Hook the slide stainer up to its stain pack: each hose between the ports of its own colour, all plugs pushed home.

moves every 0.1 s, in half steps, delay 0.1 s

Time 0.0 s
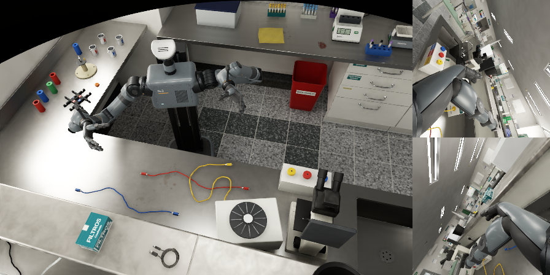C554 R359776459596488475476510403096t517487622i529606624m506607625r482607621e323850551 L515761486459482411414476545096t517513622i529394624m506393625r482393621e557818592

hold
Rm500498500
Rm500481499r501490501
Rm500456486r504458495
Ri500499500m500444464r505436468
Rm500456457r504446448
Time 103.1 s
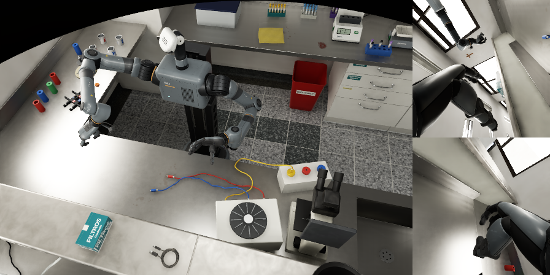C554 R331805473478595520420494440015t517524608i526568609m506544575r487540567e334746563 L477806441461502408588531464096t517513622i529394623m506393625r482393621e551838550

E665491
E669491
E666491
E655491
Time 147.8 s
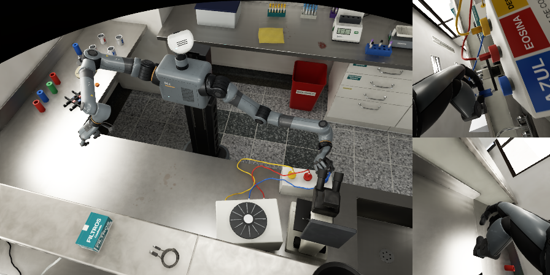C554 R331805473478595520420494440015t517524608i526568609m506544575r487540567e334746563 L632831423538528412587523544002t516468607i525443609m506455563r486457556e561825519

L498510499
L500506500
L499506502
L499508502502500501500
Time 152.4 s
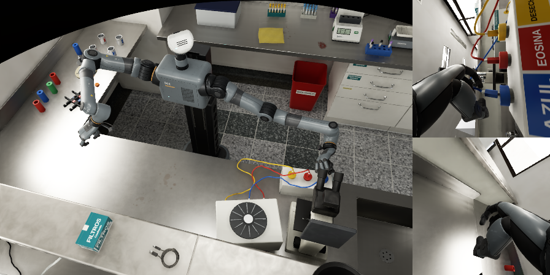C554 R331805473478595520420494440015t517524608i526568609m506544575r487540567e334746563 L631832423519540411581545538013t517474607i526433609m506456575r487459566e566812513

L496502494t501498500i500503500
L495502496t500495500i500505500
hold
Li500505500
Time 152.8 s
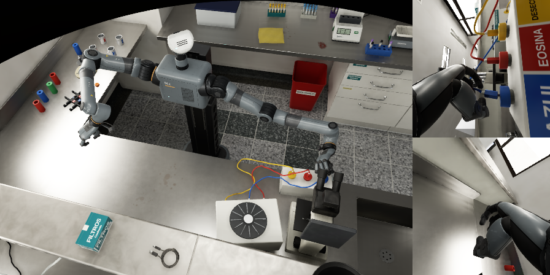C554 R331805473478595520420494440015t517524608i526568609m506544575r487540567e334746563 L630833422519540411581545538009t518472607i525437609m506456575r487459566e566813513

Li500505500
Lt500499500i500505500
Lt500498500i500506499
Lt500497500i499506499
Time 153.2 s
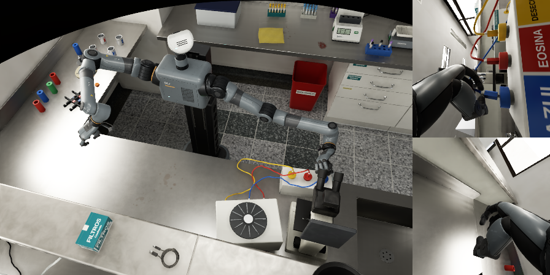C554 R331805473478595520420494440015t517524608i526568609m506544575r487540567e334746563 L630833422519540411581545538005t517469607i525441609m506456575r487459566e566813513

Lt500496500i499506499
Lt500496500i499506499
Lt501500500i500501499
Lt502494497i500507496m500500499r500500499
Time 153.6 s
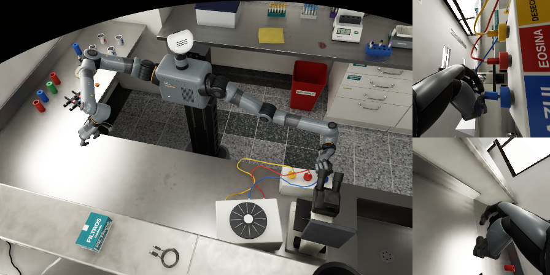C554 R330805473478595520420494440015t517524608i526568609m506544575r487540567e334746563 L630832422519540411581545538000t516467608i525445610m506456575r487459566e566813513

Lt503488494i499512492m500500497r500500497
Lt504482491i499517489
L502500501m500500497r500500497
L505502504m500500497r500500497
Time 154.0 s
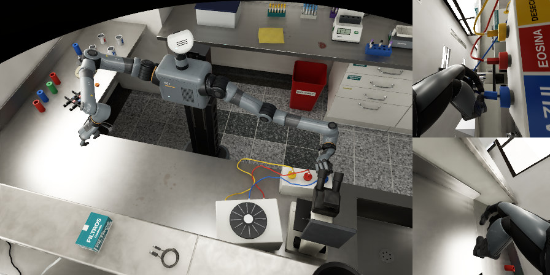C554 R331805473478595520420494440015t517524608i526568609m506544575r487540567e334746563 L630833422519541411581545538000t517465607i524448608m506456572r487459564e566813513

L506502505t503489495i499511494m500500497
L505506504t502493498i499507497m500500497r500500497
L503512503501500503500t502492497i499508496m500500497r500500497
L501520503t503490495i499510494m500500497
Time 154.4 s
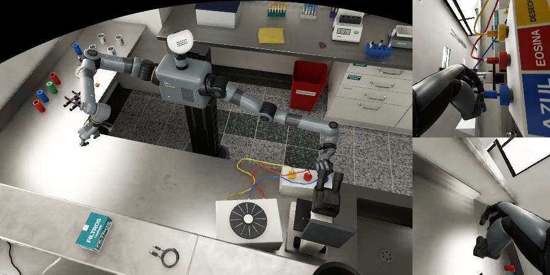C554 R330805473478595520420494440015t517524608i526568609m506544575r487540567e334746563 L631833423519540410581545538000t516464607i524448608m506456569r487459561e567811513

R503500499 L502526501504498502500t503488494i499512493m500500497r500499497
L502532501t504486493i499514491m500500497
L504536502505500502500t504485492i499515491
L504540500t504484492i499515491m500499498r500499499
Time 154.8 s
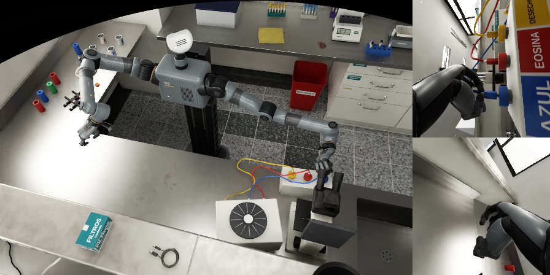C554 R330805474478595520420494440015t517524608i526568609m506544575r487540567e334746563 L630833423519541411581545538000t515464607i524447608m506456565r487458557e567811513

L505540498
hold
hold
L504538500
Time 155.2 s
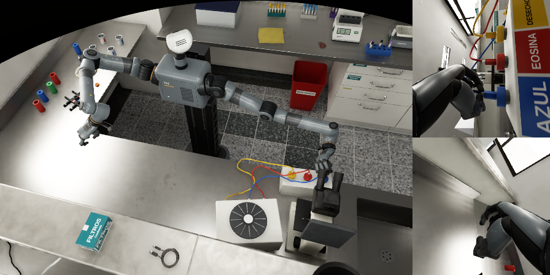C554 R329805474478595520420494440015t517524608i526568609m506544575r487540567e334746563 L630834423519541411581545538000t515463607i524447608m506455564r486457557e567809512

hold
L506536501
L505528498
L503518497500500500500
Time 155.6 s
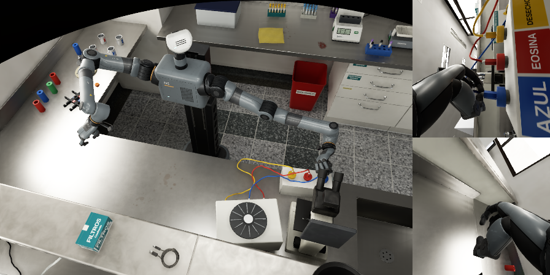C554 R329805474478595520420494440015t517524608i526568609m506544575r487540567e334746563 L630834423519542411581545538000t515462607i524447608m506455564r486457557e567808511

L504506495498500499500
L504496495498500499500
L502492496
L501490498t505485492i499516490
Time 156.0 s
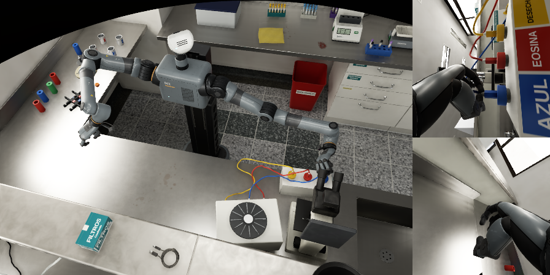C554 R331805473477595520420494440015t517524608i526568609m506544575r487540567e334746563 L631834423519541411581545538000t515462607i524448608m506455564r486457557e566811513

L499490497
R499500502
hold
L498494499498500499500i499515489
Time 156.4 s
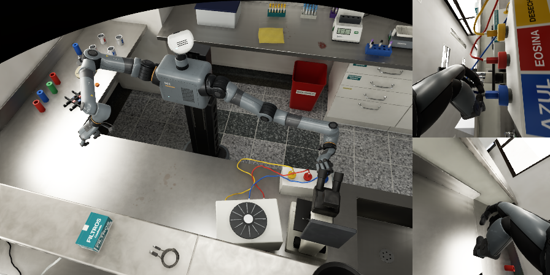C554 R331805473477595520420494440015t517524608i526568609m506544575r487540567e334746563 L631833423519541411581545538000t515463607i524449608m506455563r486457557e566812513

hold
hold
L500498500
L500500500i499515490
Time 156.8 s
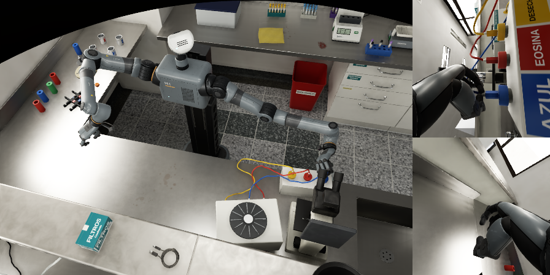C554 R331805473477595520420494440015t517524608i526568609m506544575r487540567e334746563 L631833422519540411581545538000t515463607i524449608m506455563r486457557e566812513

L500500500502500501500t504491495i499508494m500501502r500501502
Lt503503500i501494499m500502507r500502506
Lt503512501i502484500m500500508r500501506
R501500498 L499500502t503514503i502482501m500499507r500501506
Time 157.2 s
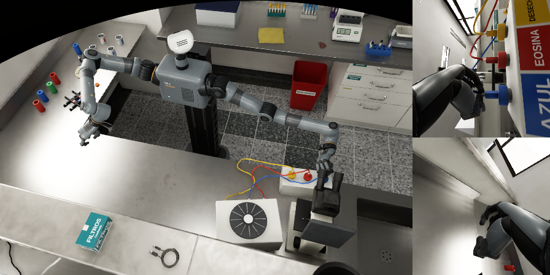C554 R331805473478595520420494440015t517524608i526568609m506544575r487540567e334746563 L631833422519541411581545538000t515463606i524447608m506457568r487459560e566811513

L499498502t503514503i502484501m500500506r500501505
Lt501505500i501494500r500501504
Lt500500499i500499500
L500498504i500502500
